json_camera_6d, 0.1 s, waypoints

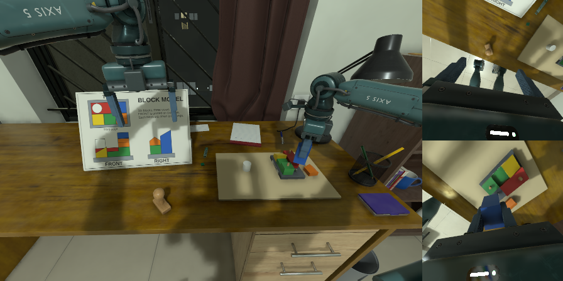R 302 33 540, 1 83 55, 47 -49 73, 35. L -149 -53 390, 0 83 56, 98 -12 18, 110. Base. Camera 1209, 0 -83 -56
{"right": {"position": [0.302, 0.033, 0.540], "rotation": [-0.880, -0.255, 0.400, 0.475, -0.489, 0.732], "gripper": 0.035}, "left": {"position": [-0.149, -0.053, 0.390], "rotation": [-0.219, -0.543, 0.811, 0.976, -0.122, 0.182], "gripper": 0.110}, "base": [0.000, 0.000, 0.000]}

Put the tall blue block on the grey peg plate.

{"right": {"position": [0.308, 0.042, 0.557], "rotation": [-0.989, -0.071, 0.126, 0.144, -0.549, 0.823], "gripper": 0.026}, "left": {"position": [-0.149, -0.052, 0.390], "rotation": [-0.219, -0.543, 0.811, 0.976, -0.122, 0.182], "gripper": 0.110}, "base": [0.000, 0.000, 0.001]}
